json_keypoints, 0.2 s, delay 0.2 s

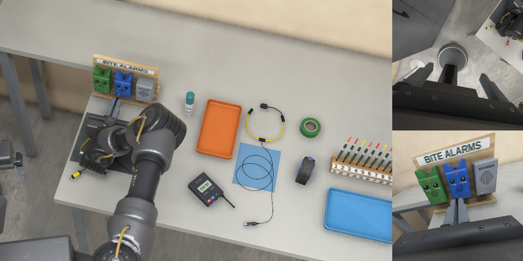R 686 -317 53, 92 -36 -14, -36 -93 0, 6. L 316 -19 375, 0 0 -100, 0 -100 0, 110. Camera -370 -240 1686, 49 -16 -86, -17 -98 8
{"right": {"points": [575.4, -274.1, 69.4, 690.8, -305.4, 52.9, 681.5, -329.2, 52.9]}, "left": {"points": [316.4, -18.6, 494.8, 316.4, -83.6, 374.7, 316.3, 46.4, 374.8]}}

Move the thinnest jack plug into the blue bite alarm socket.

{"right": {"points": [577.2, -274.4, 68.6, 691.6, -308.1, 52.1, 684.3, -326.9, 52.1]}, "left": {"points": [316.6, -18.6, 494.7, 316.6, -83.5, 374.7, 316.5, 46.5, 374.7]}}
